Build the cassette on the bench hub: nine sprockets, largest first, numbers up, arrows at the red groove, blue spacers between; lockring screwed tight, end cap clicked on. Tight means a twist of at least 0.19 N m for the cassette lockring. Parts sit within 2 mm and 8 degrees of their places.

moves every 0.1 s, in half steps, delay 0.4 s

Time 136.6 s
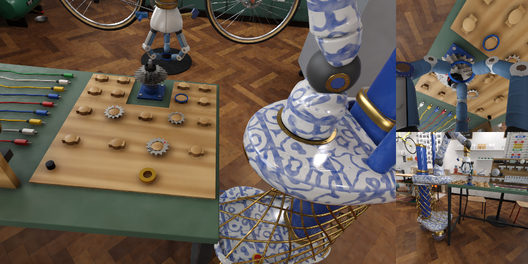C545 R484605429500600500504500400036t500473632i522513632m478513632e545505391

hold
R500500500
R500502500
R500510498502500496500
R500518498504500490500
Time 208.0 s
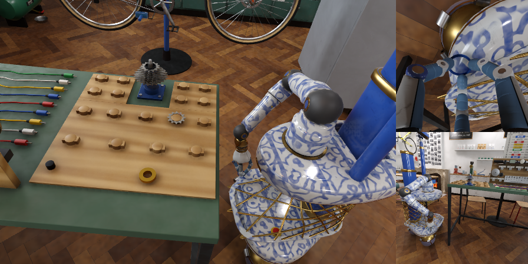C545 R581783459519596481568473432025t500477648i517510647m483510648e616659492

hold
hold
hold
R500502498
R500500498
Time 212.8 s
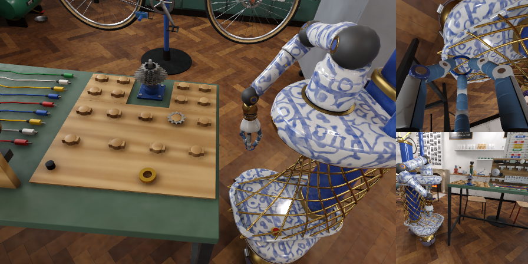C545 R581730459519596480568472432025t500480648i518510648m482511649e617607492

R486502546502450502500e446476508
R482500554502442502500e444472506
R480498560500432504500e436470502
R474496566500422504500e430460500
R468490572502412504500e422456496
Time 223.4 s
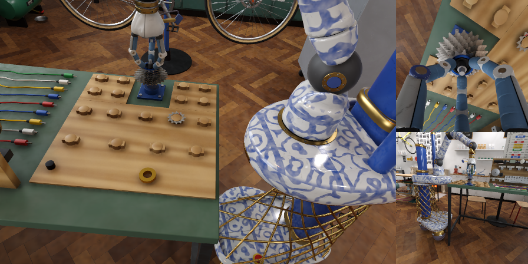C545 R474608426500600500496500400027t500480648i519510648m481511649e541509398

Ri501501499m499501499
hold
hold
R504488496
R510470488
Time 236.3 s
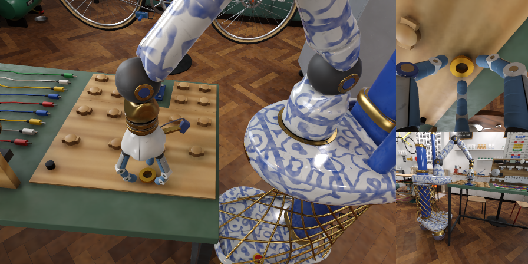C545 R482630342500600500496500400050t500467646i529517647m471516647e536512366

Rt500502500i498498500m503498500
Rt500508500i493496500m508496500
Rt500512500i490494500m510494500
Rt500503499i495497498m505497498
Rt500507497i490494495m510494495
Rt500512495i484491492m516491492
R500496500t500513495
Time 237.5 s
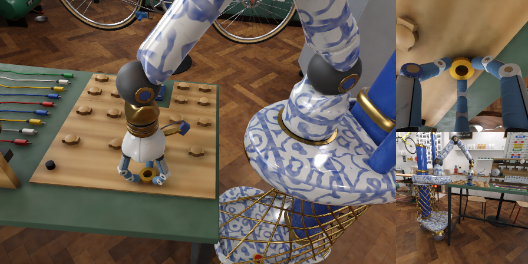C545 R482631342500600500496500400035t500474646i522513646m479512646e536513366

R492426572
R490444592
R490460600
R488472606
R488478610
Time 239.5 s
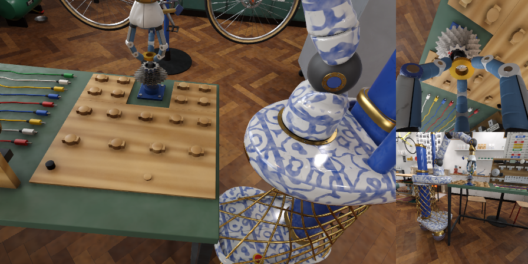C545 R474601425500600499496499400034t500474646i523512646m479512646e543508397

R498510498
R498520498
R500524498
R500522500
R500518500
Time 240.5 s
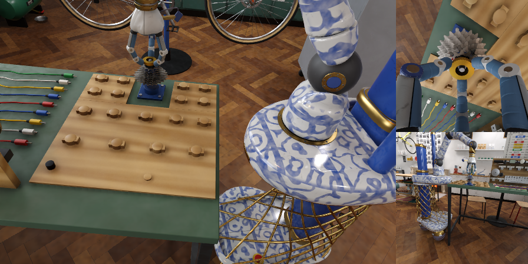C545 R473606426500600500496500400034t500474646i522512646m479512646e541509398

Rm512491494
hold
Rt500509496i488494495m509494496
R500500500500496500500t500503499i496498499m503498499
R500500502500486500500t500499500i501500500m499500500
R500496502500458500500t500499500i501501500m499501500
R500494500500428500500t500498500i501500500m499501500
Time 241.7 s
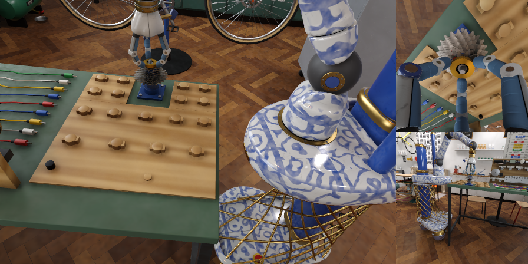C545 R474607426500600500533500406039t500472646i525514647m478512646e542509400

Rt500499500i501501500m497502500
hold
hold
R500500502500512500500t500502500i497499500m502499500
R500500500500530500500t500508500i492496500m507496500
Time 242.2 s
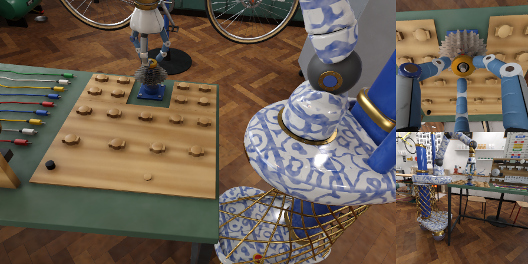C545 R473606426500600500583500444039t500472646i525513647m477513646e543509403

R500500500500566500500t500511500i489494500m509495500
R500500500500600500500t500511501i490495500m510495501
R498500500500616500500t500501499i495498498m503498499
R498504500500620498500t500504498i490496495m508495496
R498506500500622498500t500505497i488495494m509494495
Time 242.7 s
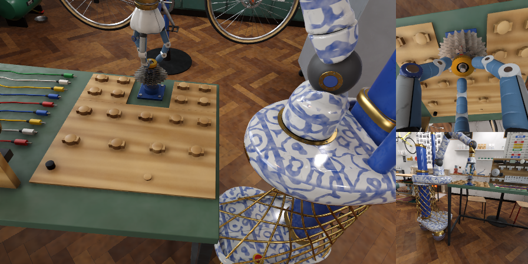C545 R474606426500600500573500432033t500476646i521512647m479512646e543509402

R498504500500622500500t500506497i486495494m510493495
R500504500500620500500t500507497i485495494m511493495
R500504502500620500500t500508496i484494493m512492494
R500504502500620500500
R500504500500622498500e486506472
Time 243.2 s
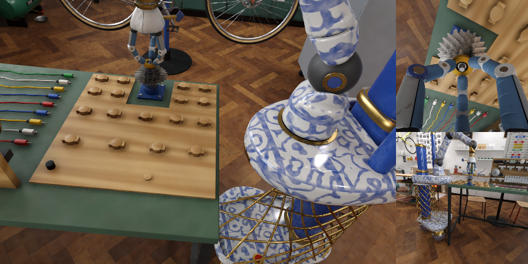C545 R474606426500600500476500403025t500481646i520508647m483511646e541509397

R500504500500622498500
R500504500500622498500
R500504500500620500500
R500504500500620500500
R500504498500622500500
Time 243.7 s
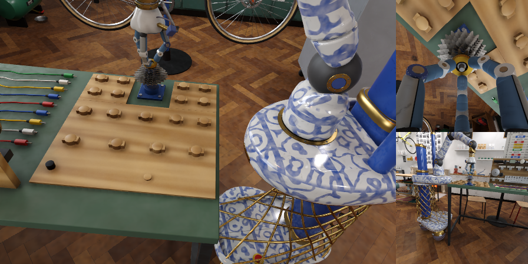C545 R474606426500600500403500478025t500480646i520508647m482510646e539509392

R500504498498622498500
R500504498498620500500
R500506498500620500500e482512468
R500506498500622498500
R498506498500622498500
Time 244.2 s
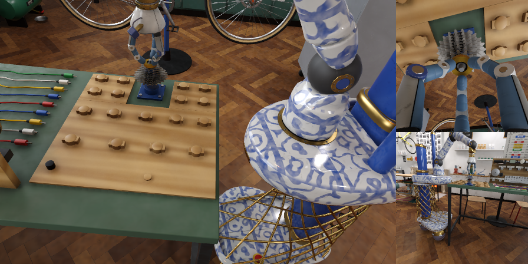C545 R474606427500600500428500570025t500480646i520508647m482510646e537510385

R498506498500620500500
R498506498500620500500
R498506498500622500500
R498506500500622500500
R498506500500620500500
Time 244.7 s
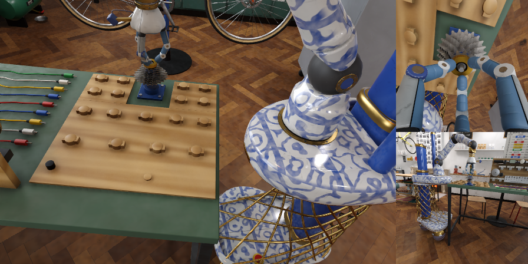C545 R474606426500600500540499592025t500481646i519508647m482511646e532514378

R498506500500612500500e478528468
R498506500500572500500
R498506500500528500500
hold
hold
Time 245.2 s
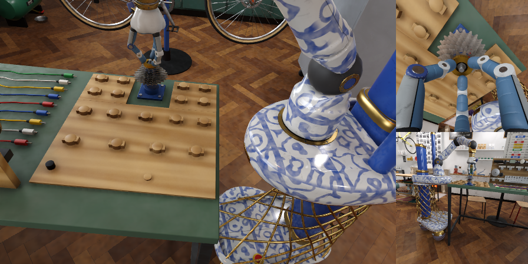C545 R474605426500600500599500516025t500481645i519508647m482511647e528518371

R498504500500496500500t500508497
R498504500500484500500t500505498i489497495m509494495
R498502500500444502500t500499500i496501498m502497498
R498500500500402502500t500495501i501503500m498500500
R498500500500382500500i502502500m498502500
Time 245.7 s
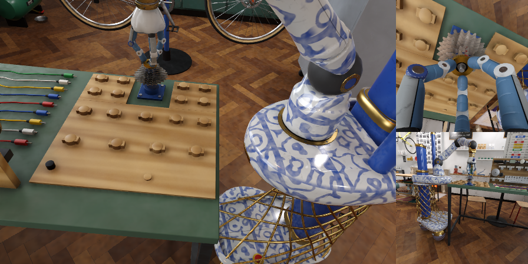C545 R474605426500600500599500484025t500481645i520508647m482512647e526521368

R498500500500378500500i503502500
R500500500500378502500
R502498500500378502500i501500500
R502498500500378500500
R500500500500378500500
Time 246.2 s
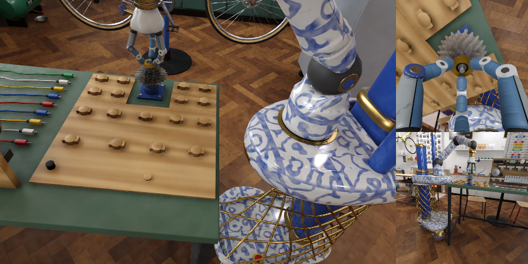C545 R474606426501600500585499553030t500477646i520511646m480511646e529517373

R500500500500380500500
R500498500500378500500
R500498500498378500500e510492522
R500498500498380500500
R500500500500380500500
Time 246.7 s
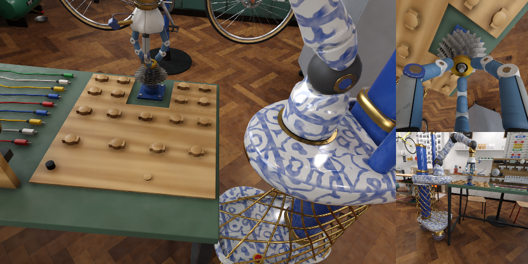C545 R474606426500600500489500599032t500476646i521512646m479512646e534512381

R500500500500378502500
R500500500500378500500
R500498502500378500500
R498498500500378500500
R500500500500378500500
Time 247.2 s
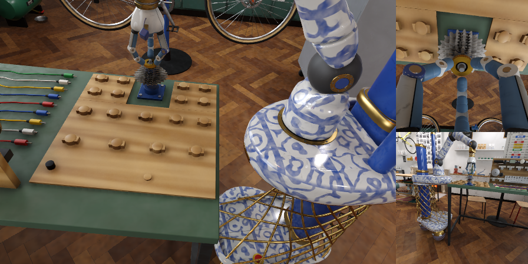C545 R474605426500600500410500544032t500476646i521512646m479512646e537510387

R500500500500378500500
R500500500500380500500
R500500500500380500500
R500500498500378500500
R500498500500378500500
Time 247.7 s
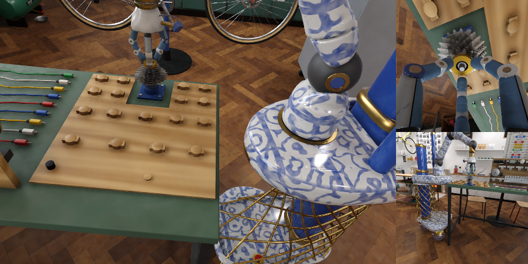C545 R474605426500600500421500438032t500476646i521512646m479512646e540509393

R500498500500378502500e508500514
R500502500500380502500
R500504498500386500500
R500502500500428500500
hold
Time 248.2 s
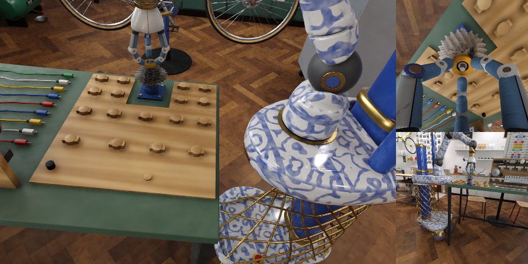C545 R474605426500600500532500405032t500476646i521512646m479512646e542509399

R500500500500496500500
R500500500
hold
R500500500500502500500t500502500i498499500m502499500
R500502500500512500500t500505500i496498500m504498500
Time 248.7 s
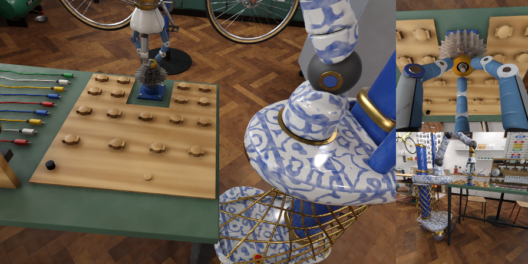C545 R474606426500600500583500444032t500476646i521512646m479512646e543509402

R500502500500530500500
R500502498500566500500t500505500i496498500m504498500
R498504500500600500500t500505500i495498500m504497500
R498504500500616500500t500500499i498501500m500499500
R498504500500622500500t500503498i493498497m505496497
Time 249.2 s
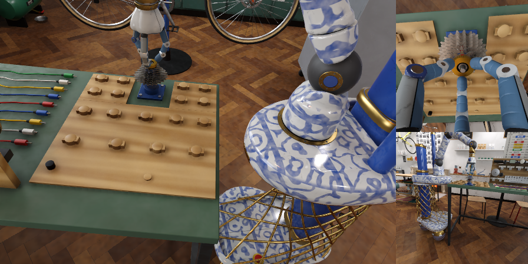C545 R474606426500600500581500442029t500478646i520511646m480512646e543509402

R500506500500622500500t500506497i489496495m509494495
R500504500500622500500t500509496i486494493m512492493
R500504500500622500500i486494494m512493494
R500504500500622500500
R500504500500622500500
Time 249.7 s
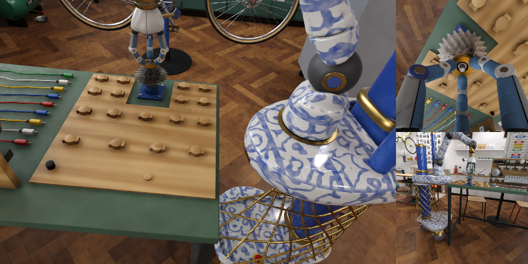C545 R474606426500600500498500400024t500482646i520509647m483510647e542509398

R500504500500622500500
R500504500498622500500e486506472
R500504500498622500500
R498506500500622498500
R498506500500622498500
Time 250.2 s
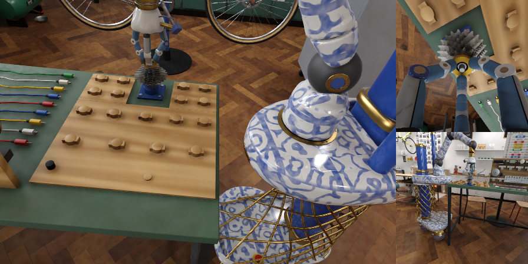C545 R474606426500600500410500456024t500482646i519509646m482510646e540509393

R498506500500622500500
R500506498500622500500
R500506498500622500500
R498506498500622500500
R498506500500622498500
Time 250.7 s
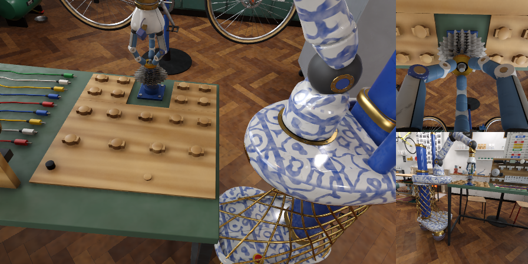C545 R474606426500600500414500552024t500482646i519509646m482509646e536511386

R498506500500622498500
R498506500500622500500
R498506500500622500500e478520466
R498506500500622500500
R498506500500622500500
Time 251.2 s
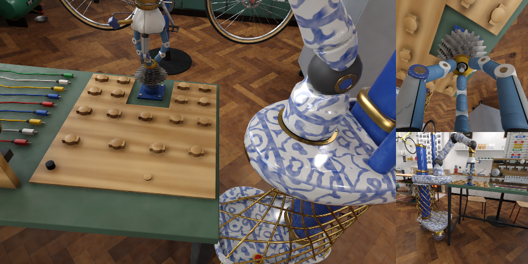C545 R474606426500600500508500600024t500482646i519509646m482510646e533513380

R498506500500622500500
R498506500500614498500
R498506500500574500500
hold
R498506502500506500500
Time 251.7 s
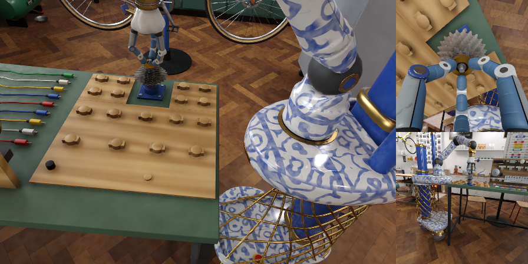C545 R474606426500600500596500528024t500482646i519509646m482510646e529517372

hold
hold
R498506500500496500500
R498504500500486500500t500505498i491496496m509495496
R498502500500446500500t500499499i497499498m503499498
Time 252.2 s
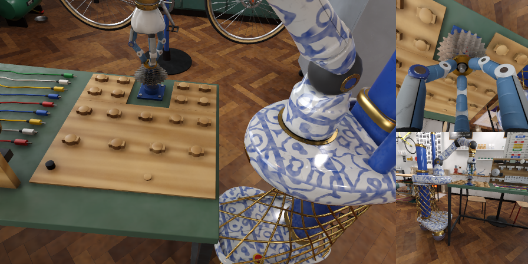C545 R474606426500600500599500484024t500482646i519510646m482510647e526520368

R500500500500402502500t500494501i502502500m498502500
R500500500500380502500t500493501m497502500e518478526
R500500500500378502500t500495501i503501501
R500500500500378500500i502501500
R500498502500378500500
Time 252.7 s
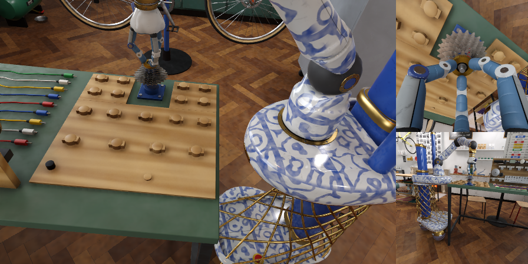C545 R474606426501600500599499511024t500482645i518510646m481510646e527520370

R500498500500378500500
R500498500500378502500
R500500500498380502500m501500500
R500500500500380500500
R500498500500378500500
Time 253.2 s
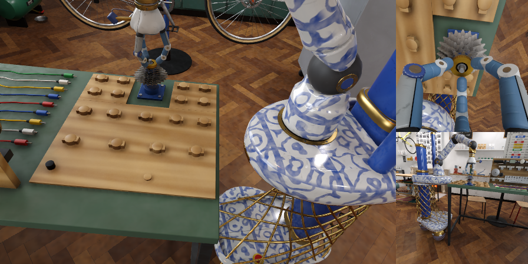C545 R474606426501600500533499594033t500476647i521512646m479512647e532514377

R500498500500378500500
R500500502500378500500
R500500502500378500500
R500500500500378500500e508498518
R500498500500380500500
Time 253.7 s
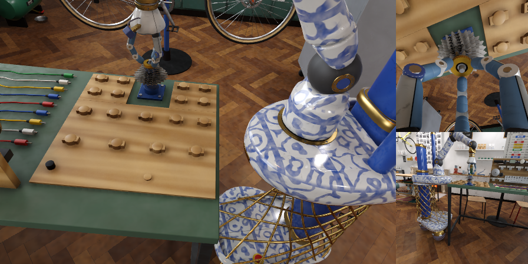C545 R474606426500600500430500571032t500476647i521512646m479512646e536511385

R500500498500380500500
R500500500500378500500
R500500500500378500500
R498498500500378500500
R500498500500378500500
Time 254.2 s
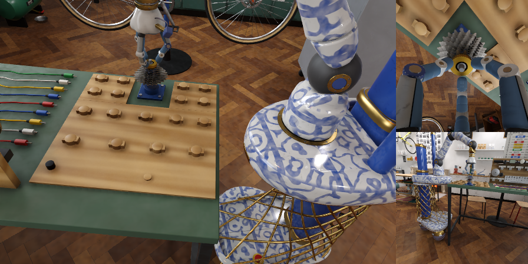C545 R474606426500600500405500468032t500476647i521512646m480512646e539509390

R500500500500380500500
R500500500500380500500
R500500500500378502500
R500502500500378502500
R500502500500386500500
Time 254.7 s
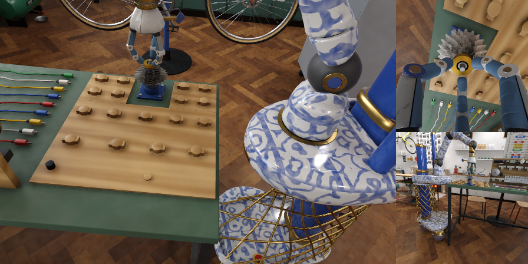C545 R474606426500600500488500401032t500476647i521512646m480512646e541509397

R500502500500428500500
R500500500500474500500
Ri499500500
R500500498
R500500498500502500500t500503500i499499500m502499500
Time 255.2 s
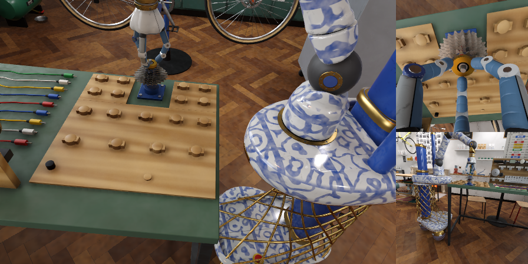C545 R473606426500600500576500435032t500476647i521512646m480512646e543509402

R500502500500512500500t500505500i494496500m504497500
R500502500500528500500t500505500i492495500
R500504500500566500500t500505500i496498500m504497500
R498506500500600500500i498500500m501499500e490500476
R498506500500618500500t500503498i494499497m506496497
R498506500500622500500t500506497i488496495m510493495
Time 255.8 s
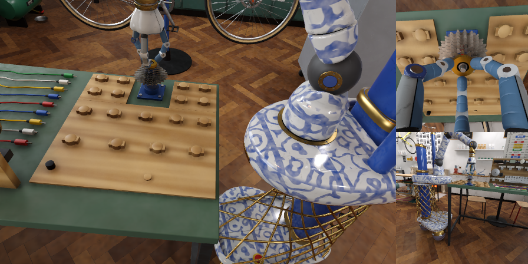C545 R474606426500600500581500441029t500478647i520512646m481511647e543509403

R498506500500622500500t500509495i485495493m513491493
R500506500500622500500t500509496
R500506500500622500500
R500506500500622500500
R500506500500622500500
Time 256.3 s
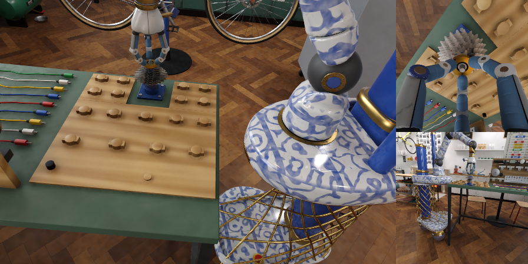C545 R474606426500600500509500400025t500482646i521508647m483511647e542509398

R500506500500622500500
R500506500500622500500
R498506500498622500500
R498506500498622500500
R498506498500622498500e482510470
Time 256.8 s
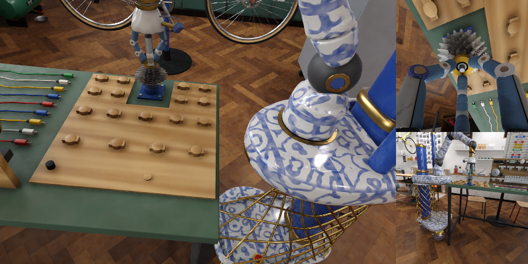C545 R474606426500600500415500447025t500482646i521508647m483511647e540509393

R498506498500622498500
R498506498500622500500
R498506500500622500500
R498506500500622500500
R498506498500622500500
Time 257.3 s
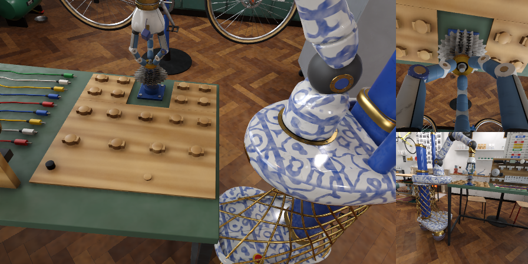C545 R474606426500600500414500552025t500481646i521508647m483511647e537510387

R498506500500622500500e480518466
R498508500500622500500
R498508500500622500500
R498508500500622500500
R498508500500622500500
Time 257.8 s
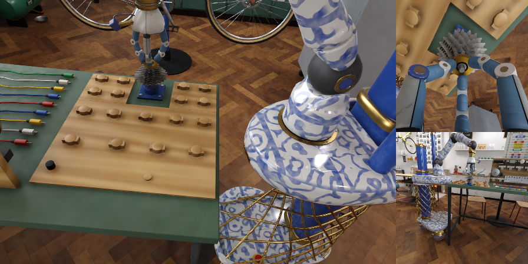C545 R474606426500600500496500600025t500481646i520508646m482511647e533513380

R498508500500622500500
R498508502500614498500
R498508502500574498500
hold
R498508500502506500500
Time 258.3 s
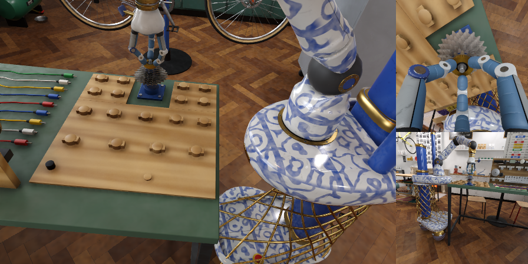C545 R474606426500600500588500548025t500482646i520508646m482511647e529518372

hold
hold
R498506502500496500500i485495494m512491494
R498504502500486500500t500505498i489497496m509493496
R500502502500448502500t500499499i495501498m502497498
